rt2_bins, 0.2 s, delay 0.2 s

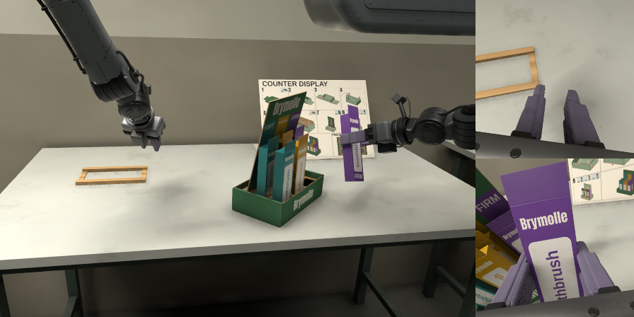R 281 -92 178, 74 55 -39, 48 -84 -27, 51. L 392 438 147, 68 -13 -72, -33 -93 -14, 26. Base. Camera -641 396 481, 92 -18 -34, -18 -98 3

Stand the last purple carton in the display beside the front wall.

0 130 143 133 138 101 135 120 128 128 128 128 128 128 184 128 128 128
